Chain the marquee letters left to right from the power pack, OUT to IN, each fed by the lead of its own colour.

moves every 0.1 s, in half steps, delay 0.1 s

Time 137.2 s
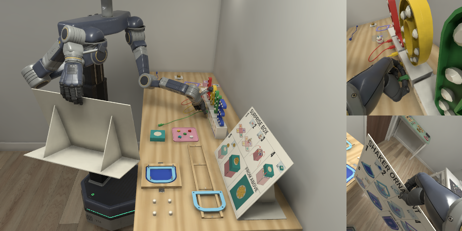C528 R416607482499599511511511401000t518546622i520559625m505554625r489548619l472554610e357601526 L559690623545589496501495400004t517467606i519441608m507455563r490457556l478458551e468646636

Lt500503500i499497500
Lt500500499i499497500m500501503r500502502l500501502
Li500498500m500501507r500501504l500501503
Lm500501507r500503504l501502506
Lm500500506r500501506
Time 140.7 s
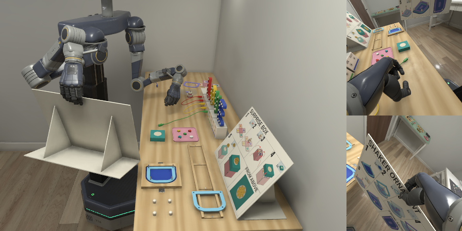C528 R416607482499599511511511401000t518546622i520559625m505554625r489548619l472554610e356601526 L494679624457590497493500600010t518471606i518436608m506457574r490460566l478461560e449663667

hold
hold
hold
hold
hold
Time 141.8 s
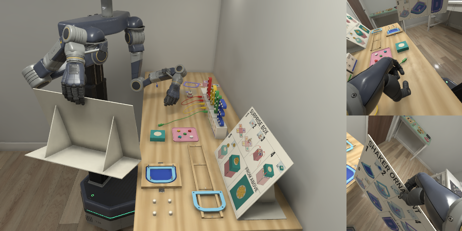C528 R420607479498599510514510402000t518546622i520559625m505553625r489548619l472554610e360602520 L494679624457590495491501600010t518471606i518436608m506457574r490460566l478461560e448663663

B511459543
B513452551
B514447556
B515444559
B515445559
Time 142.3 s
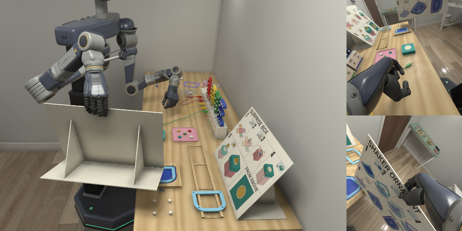C528 R449607456496599510533511406000t518546622i520559625m505554625r489548619l472554610e382601486 L493679613459590487472500596010t518471606i518436608m506457574r490460566l478461560e440663643

B514448556
L500500504 B513452551
B511458544
B508467535
B506478524
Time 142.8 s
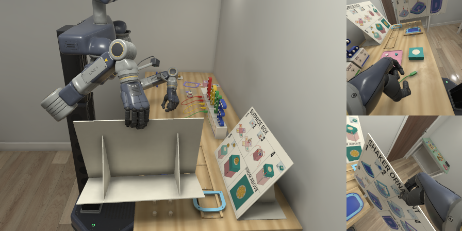C528 R480608441494599509550511414000t518546622i520559625m505554625r489548619l472554610e408601458 L495679603461590480455500589010t518471606i518436608m506457574r490460566l478461560e437663624

B503489512
hold
hold
hold
hold
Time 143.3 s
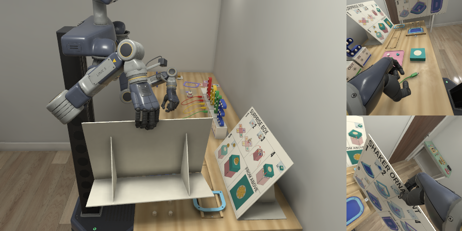C528 R483607441495599509551510415000t518546622i520559625m505554625r489548619l472554610e411601456 L494679603462590479453501588010t518471606i518436608m506457574r490460566l478461560e436663622

hold
hold
hold
hold
hold
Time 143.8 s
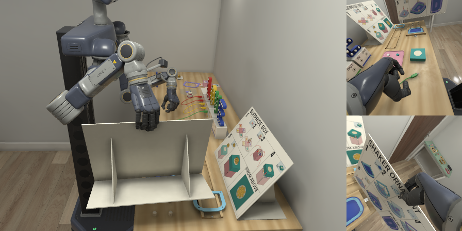C528 R484607440494599509551511415000t518546622i520559625m505554625r489548619l472554610e411601456 L495679603462590479453500588010t518471606i518436608m506457574r490460566l478461560e437663622

L497500501
L496506496
L494514490500498500500
L489526481500496500500
L487536473500494500500
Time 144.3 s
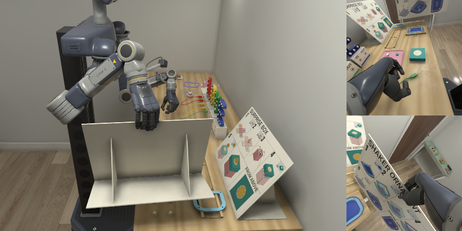C528 R484607440494599509551511415000t518546622i520559625m505554625r489548619l472554610e411601456 L494682600462590479451500587010t518471606i518436608m506457574r490460566l478461560e433664624

L484544470500494500500
L483548471501492498500
L485550477
L487546482498496499500
L491536491
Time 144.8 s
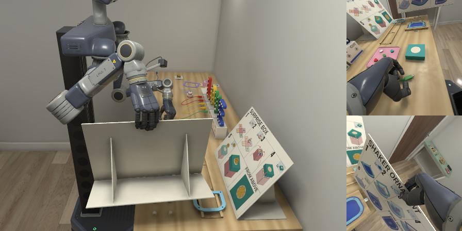C528 R484607440494599509551511415000t518546622i520559625m505554625r489548619l472554610e411601456 L490695592463590477447500585010t518471606i518436608m506457574r490460566l478461560e423664631

L494524499
L496510500
hold
L497500501
hold
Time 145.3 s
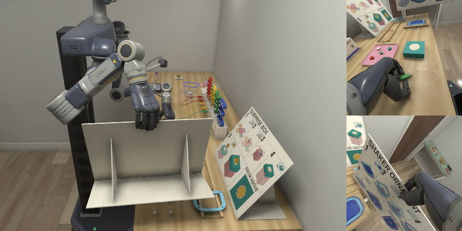C528 R484607440494599509551511415000t518546622i520559625m505554625r489548619l472554610e411601456 L489698592464590477447500585010t518471606i518436608m506457574r490460566l478461560e421664632

Li499499500
hold
Lt500496500i500504500
Lt500495500
L499502502i501505500
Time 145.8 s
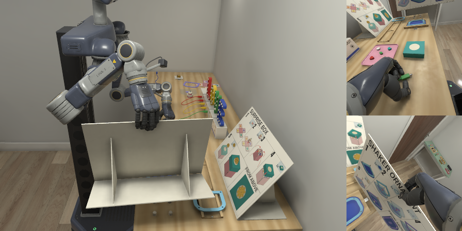C528 R484607440494599509551511415000t518546622i520559625m505554625r489548619l472554610e411601456 L489698592464590477447500585005t518468606i518438608m506457574r490460566l478461560e421664632

Li501505500
L498504504t499498500i500505500
Lt500501500i499500500
L498506504t500497498i501504498m500500499r500500499l500500499
Lt501490495i502510494m500500497r500500497l501500497
Lt501486493i503513492
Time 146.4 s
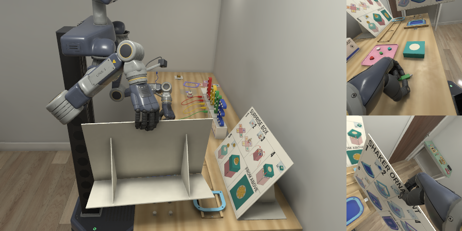C528 R484607440494599509551511415000t518546622i520559625m505554625r489548619l472554610e411601456 L490699591464590477447500585001t518466605i519442607m506457573r490460565l479461559e422664632

Lm500500497r500500497l501499497
Lt501485492i503515492m500500497r500500497l501499497
L498502504m500500497
L502492505m500500497r500500497l500500498
L505478507500496500500
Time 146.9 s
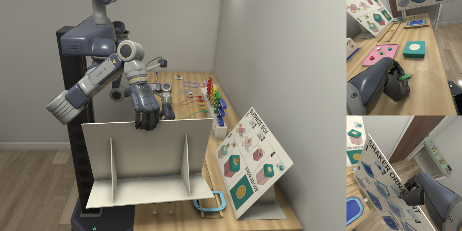C528 R484607440494599509551511415000t518546622i520559625m505554625r489548619l472554610e411601456 L490698592464590477447500585001t518466606i519443608m507457568r490460560l479460554e422664631

L512460508500480500500t501487493i503513492m500500497r500499497l500500498
L518452509502462501500t500491496i501509495m500500497l500499498
L521456511502448501500t500494497i501507496m500500497r500499498l500499498
L525464513500442500500m500499498r500499498
L527472514500438500500t501493496l500499499
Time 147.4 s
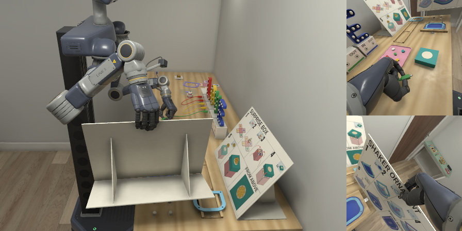C528 R484607440494599509551511415000t518546622i520559625m505554625r489548619l472554610e411601456 L496688594474590466420499560001t518466606i518443608m507456564r490459557l478459551e417664636

L531476514500438500500t501491496i502509495m500499499r500498499
L533480514500438500500t500493497i501508496m500499499
Rt493529483m500489494r501495497 L535484515499438502500t501491496i502509495r499499500
L535490515499438502500t500493496i501507495
L538494514500438500500t501491495i502509494
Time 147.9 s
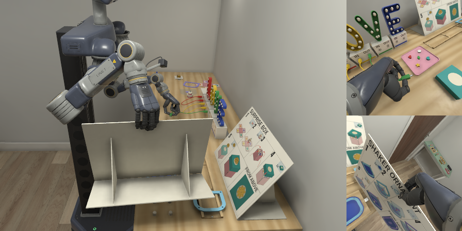C528 R484607440494599509551511415000t518546623i520559625m506553625r489548619l472554610e411601456 L507683597496590457400498505002t518466606i518443608m507455562r490457556l478458551e411663641

L538498514500438500500t501490495i502510494
L538498514500438500500t501488494i503512493
Rr500496498 L537500516500436500500t501486493i503513492
L537502516500436500500t501485492i503515491
L538502514499438502500
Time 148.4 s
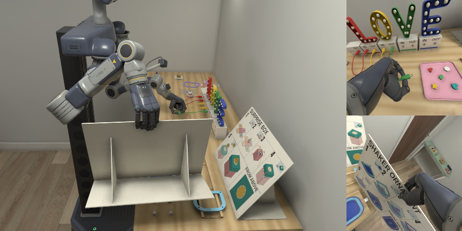C528 R484607440494599509551511415000t518546623i520558625m506553625r489548619l472554610e411601456 L518683601520590462414497448002t518465606i518443608m507455562r490457556l478458551e417664637

L538502514497438501500t502484491i504516490
L538502514498438499500
L537502512500438500500t501485492i503515491
L537502512499436502500t501486493i503514492e562492435
L539504511499438502500t501485492i503515491e563486429
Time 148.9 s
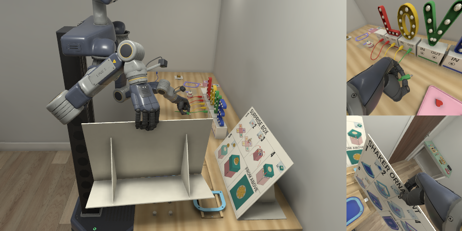C528 R484607440494599509551511415000t518546623i520558625m506553625r489548619l472554610e411601456 L530684604537590478458495409002t518466606i518443609m507455562r490457556l478458551e433664624

L538508508500438500500t502483491i504516489
L542510510500440500500t502485492i503514490
L553516511498454499500t501490495i502510494r500499499
L559522512498470499500t501492496i502508495
L546520510500484500500i502509495
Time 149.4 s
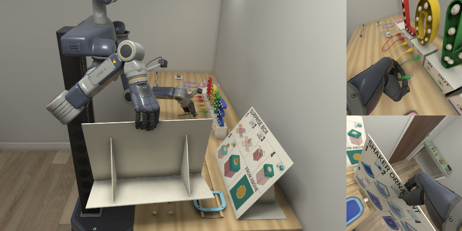C528 R484607440494599509551511415000t518546623i520558625m506553625r489548619l472554610e411601456 L544688607543590497504495400002t518466606i519443609m507455562r490457555l478458551e451657608

L530514506t501490495i502510493
L513506505t501491496i501509494
Lt501492497i500508495
hold
L497500501
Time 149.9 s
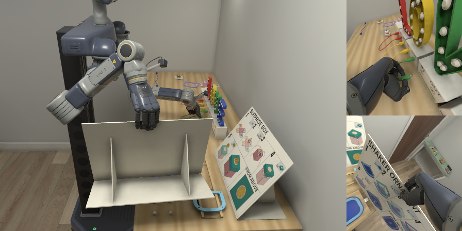C528 R484607440495599509551511415000t518546623i520558625m506553625r489548619l472554610e411601456 L548690608543590498506495400002t518466607i518443608m507455562r490456555l478458551e454655607

Lt501492496
hold
hold
hold
hold
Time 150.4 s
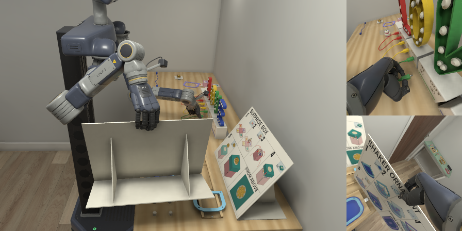C528 R484607440494599509551511415000t518546623i520558625m506553625r489548619l472554610e411601456 L548690608543590498506495400002t518466606i518443608m507455562r490456555l478458551e454655607

hold
hold
L508498502500498500500
L520498501500496500500
L524498501
L519500503498498499500
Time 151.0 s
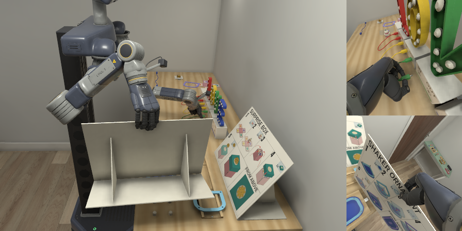C528 R484607440494599509551511415000t518546623i520558625m506553625r489548619l472554610e411601456 L552690608543590499508495400002t518466606i518443608m507455562r490456555l478458551e458652606

L514498503
L512498504
L510498503
L507498504
L505498503
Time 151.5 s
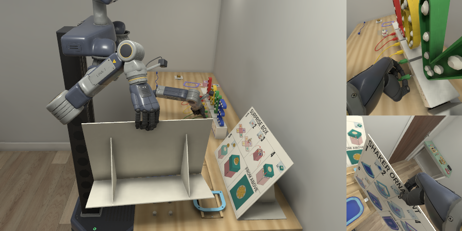C528 R484607440494599509551511415000t518546623i520558625m506553625r489548619l472554610e411601456 L556690608543590499508494401001t518466606i518443608m507455562r490456555l478458551e461650605

L504498502
L504498502i502509495
L505498503t501490496i502510494
L506498501t502489495i503512493
Lt502487494i503513492
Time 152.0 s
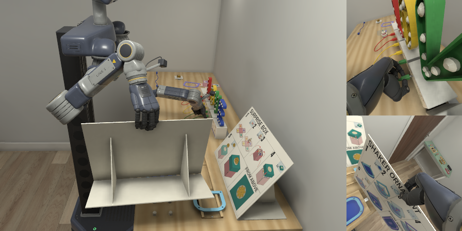C528 R484607440495599509551511415000t518546623i520558625m506553625r489548619l472554610e411601456 L557690608543590499508495401001t517465606i518443608m507455562r490456555l478458551e462650605

L504496502t502485492i503515490
Lt503484492i504516489
hold
L504498500
hold
